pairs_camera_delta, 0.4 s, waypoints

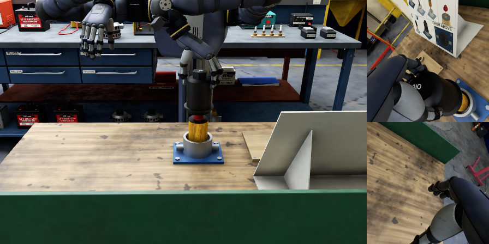R -244 -222 1064, -1 90 43, -21 42 -88, 96, tips 15 -12 123, 21 106 124, 4 106 125, -13 107 122, -28 104 102. L 43 -111 963, -1 90 43, -96 -13 26, 64, tips 15 -9 125, 21 -87 125, 4 -88 125, -12 -82 122, -28 -84 109. Camera 551, 1 -90 -43

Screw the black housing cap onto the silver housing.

R: position x=+0 y=-1 z=+0 | L: position x=+1 y=+28 z=+13 rotation rx=+0.4 ry=-10.6 rz=-4.5 grip=-15 thumb thumb_x=+1 thumb_y=-35 thumb_z=-7 index index_x=-1 index_y=+19 index_z=-2 middle middle_x=+1 middle_y=+13 middle_z=-2 ring ring_x=+0 ring_y=+3 ring_z=+0
